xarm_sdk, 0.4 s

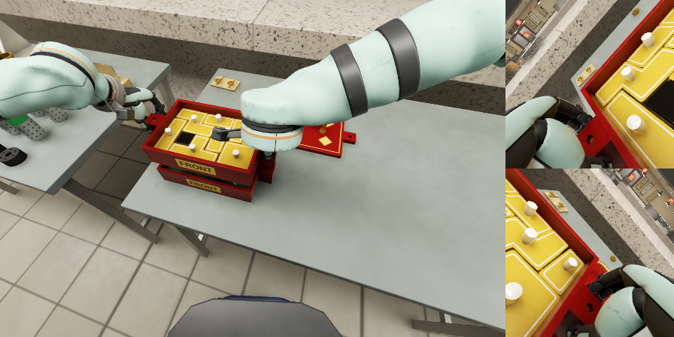R 491 -22 125, 1 0 -100, 97 -24 1, 30, tips 13 17 104, 20 60 106, 5 60 106. L 562 262 124, 1 0 -100, -97 24 -1, 30, tips 13 -17 104, 20 -60 105, 5 -60 106. Base. Camera 204 5 471, 55 3 -83, 4 -100 -1
right.set_servo_cartesian([491.2, -21.6, 125.0, 179.6, 0.0, 75.9])
right.set_gripper_position(319)
right.move_thumb(13.0, 17.4, 104.4)
right.move_index(20.3, 60.2, 105.7)
right.move_middle(4.8, 60.4, 105.8)
left.set_servo_cartesian([562.2, 262.2, 124.1, -179.6, 0.1, -104.1])
left.set_gripper_position(318)
left.move_thumb(13.1, -17.0, 104.5)
left.move_index(20.3, -59.6, 105.3)
left.move_middle(5.4, -59.8, 105.5)
base.move(0.0, 0.0, 0.0)

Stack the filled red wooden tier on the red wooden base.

right.set_servo_cartesian([490.8, -21.7, 116.4, 179.6, 0.0, 75.9])
right.set_gripper_position(161)
right.move_thumb(15.0, 44.4, 95.4)
right.move_index(18.1, 47.0, 101.5)
right.move_middle(4.4, 47.2, 101.3)
left.set_servo_cartesian([561.3, 262.2, 116.4, -179.5, 0.1, -104.1])
left.set_gripper_position(162)
left.move_thumb(15.8, -44.4, 95.5)
left.move_index(18.5, -44.6, 101.1)
left.move_middle(4.4, -47.0, 100.2)
base.move(0.0, -0.1, 0.0)
